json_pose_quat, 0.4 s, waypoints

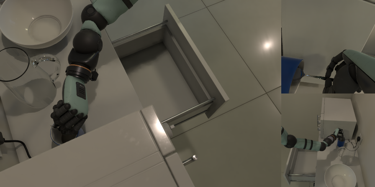R 666 168 387, 94 10 -33, 0 96 28, 0, tips 16 37 108, 21 53 109, 5 44 65, -12 42 57, -28 39 52. Base. Camera 578 406 1007, -21 -29 -93, -81 59 0
{"arm": {"position": [0.666, 0.168, 0.387], "rotation": [0.567, 0.082, 0.811, 0.118], "gripper": 0.000, "thumb": [0.016, 0.037, 0.108], "index": [0.021, 0.053, 0.109], "middle": [0.005, 0.044, 0.065], "ring": [-0.012, 0.042, 0.057], "little": [-0.028, 0.039, 0.052]}, "base": [0.000, 0.000, 0.000]}

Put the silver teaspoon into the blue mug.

{"arm": {"position": [0.663, 0.171, 0.346], "rotation": [0.564, 0.059, 0.816, 0.114], "thumb": [0.016, 0.039, 0.107], "index": [0.021, 0.050, 0.107], "middle": [0.005, 0.045, 0.065]}}
